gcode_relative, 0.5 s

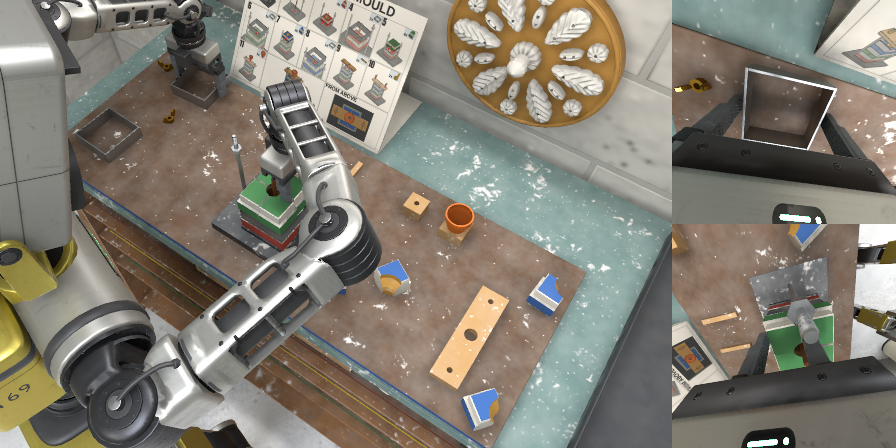R 450 38 1006, 0 -1 -100, -96 -28 0, 44. L 505 484 886, 0 0 -100, 35 -94 0, 110. Base. Camera 96 -516 1893, 34 42 -84, 78 -62 0

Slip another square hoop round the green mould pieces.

T1 G91 G1 X0.4 Y0.3 Z-1.8 A0.0 B0.0 C0.0 S33.0
T2 G91 G1 X0.2 Y0.2 Z-2.2 A0.0 B0.0 C0.5 S89.0
